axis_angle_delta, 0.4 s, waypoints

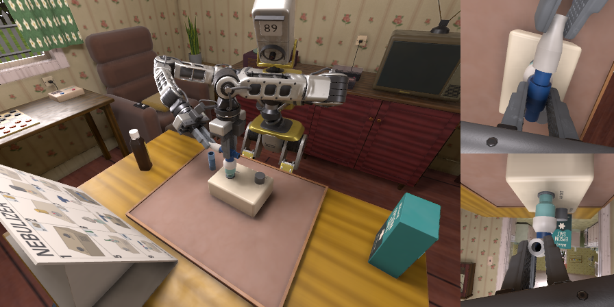R 494 -47 183, 24 84 -49, -96 13 -26, 17. L 503 35 185, 1 1 -100, -99 10 0, 24. Base. Camera 951 299 584, -68 -40 -62, -49 87 -3

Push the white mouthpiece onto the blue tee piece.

right position: 0.0 2.2 -0.1; rotation: 0.62 -0.23 0.75 0.7; gripper: 0.9
left position: -0.4 -1.3 0.0; rotation: -0.82 0.13 -0.55 1.0; gripper: 1.3
base: 0.0 0.0 0.0
